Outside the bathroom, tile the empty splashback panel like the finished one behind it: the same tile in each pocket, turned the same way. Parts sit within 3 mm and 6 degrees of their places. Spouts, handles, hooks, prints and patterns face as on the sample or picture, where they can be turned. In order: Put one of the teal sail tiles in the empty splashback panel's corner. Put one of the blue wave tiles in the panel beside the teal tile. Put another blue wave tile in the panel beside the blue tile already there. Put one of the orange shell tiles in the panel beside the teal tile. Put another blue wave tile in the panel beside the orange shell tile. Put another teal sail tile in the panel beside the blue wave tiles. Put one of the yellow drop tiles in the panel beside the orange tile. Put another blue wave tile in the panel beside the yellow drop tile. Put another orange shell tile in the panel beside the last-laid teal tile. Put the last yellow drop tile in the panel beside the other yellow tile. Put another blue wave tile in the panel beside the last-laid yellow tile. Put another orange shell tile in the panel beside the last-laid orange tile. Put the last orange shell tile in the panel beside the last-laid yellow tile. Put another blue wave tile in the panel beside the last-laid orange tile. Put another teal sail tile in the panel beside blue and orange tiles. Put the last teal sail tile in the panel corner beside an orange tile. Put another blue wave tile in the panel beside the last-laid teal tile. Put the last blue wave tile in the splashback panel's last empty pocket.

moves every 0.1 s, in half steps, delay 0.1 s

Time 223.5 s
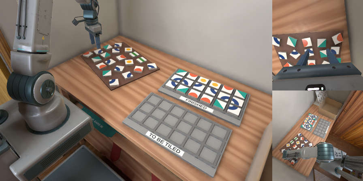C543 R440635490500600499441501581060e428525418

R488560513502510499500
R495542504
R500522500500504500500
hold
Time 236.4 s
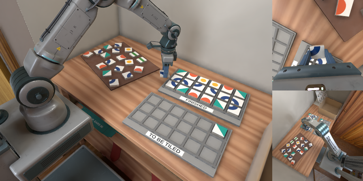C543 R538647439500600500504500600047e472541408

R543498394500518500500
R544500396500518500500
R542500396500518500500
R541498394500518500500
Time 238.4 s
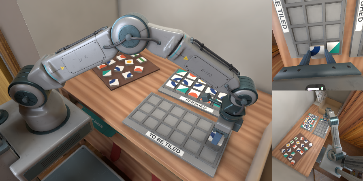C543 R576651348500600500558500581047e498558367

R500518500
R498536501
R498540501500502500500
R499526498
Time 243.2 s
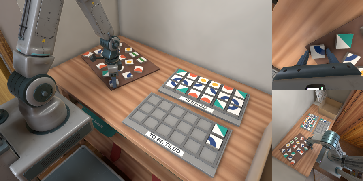C543 R471659437500600500481500598060e443523407

R500500500500500500460
R500500500500500500460
R500500500500500500460
R500500500500500500490
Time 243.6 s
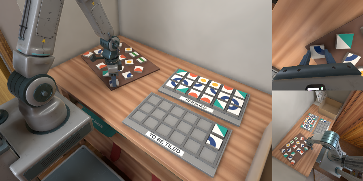C543 R471659437500600500481500598047e443523407

R500498500500500500490
R500484500500500500490
R503468497e492482471
R515454483500506500500e490476454
R533450465500512500500e490476450
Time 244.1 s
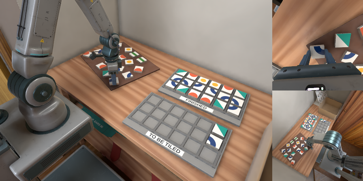C543 R471655437500600500481500598047e442521404

R554460441501514502500e500482452
R571476425501516502500e515490457
R578490416500518500500e527498465
R580496415499518498500
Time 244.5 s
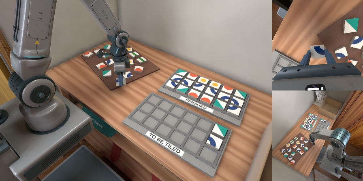C543 R486647421499600500494500600047e444517392

R578498416499518498500
R578500416500518500500
R580500415500518500500
R580500415500518500500
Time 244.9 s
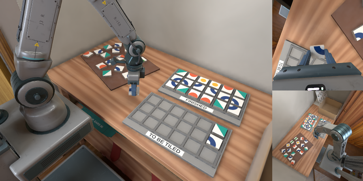C543 R500647406500600500506500600047e450518388

R578500416500518500500
R578498416500518500500
R580498415497518499500
R578500416497518499500
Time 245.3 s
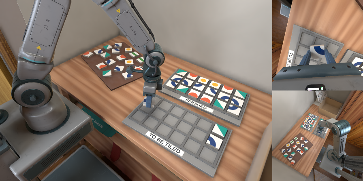C543 R517647388499600501519500598047e459522383

R578500416499518498500
R580498415500518500500
R580498415500518500500
R578500416500518500500
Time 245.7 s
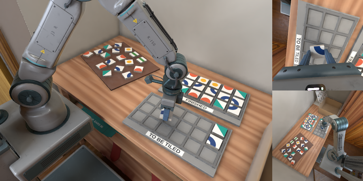C543 R534647370499600500532500595047e470527378

R578500416499518498500
R578500416499518498500
R579502418499518498500
R579504418499518498500
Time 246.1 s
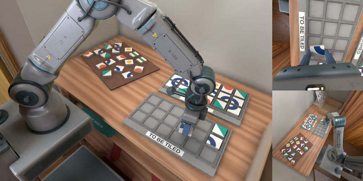C543 R551647353500600500544500590047e481536371

R571506425500518500500
R558510437500518500500
R540516455499514498500
R525518472499512498500
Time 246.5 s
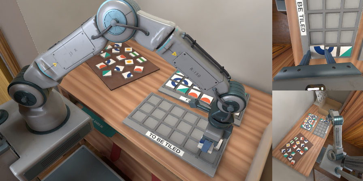C543 R565649337499600500556500583047e493550362

R513512488
hold
hold
hold
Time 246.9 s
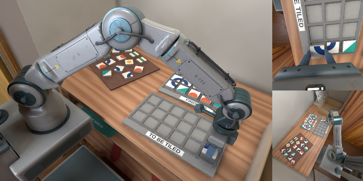C543 R567651336500600500558500581047e494552362

R500518500
R500534500
R500538500
R500526500
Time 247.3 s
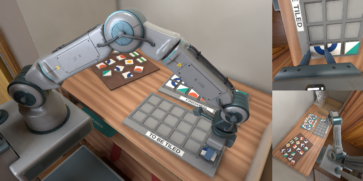C543 R567656336500600500558500581047e495553362

R498514501
R498506501500500500510
R500500500500500500504
R500498500
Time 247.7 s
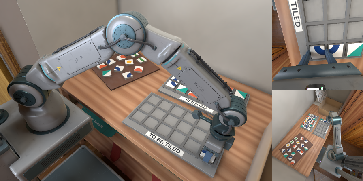C543 R567658336500600500558500581057e496555361

R501484502
R498470505
R487456521500502500500
R474454543500504500500
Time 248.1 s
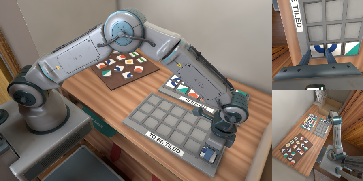C543 R567654336500600500559500581051e495553362

R462464570500504500500
R450478590500506500509
R446490600500506500500
R444496601500506500500
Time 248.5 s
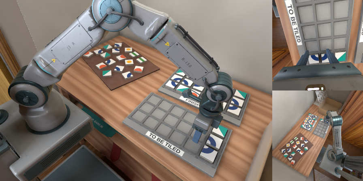C543 R558648352500600500562500579060e488543370

R444500601500506500500
R445500598500506500500
R445498598500506500500
R445498598501506502500
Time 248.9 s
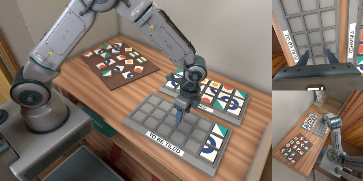C543 R546648373501600500565500576060e479535381

R446498600501506502500
R446500600500506500500
R446498600500506500500
R444498601500506500500
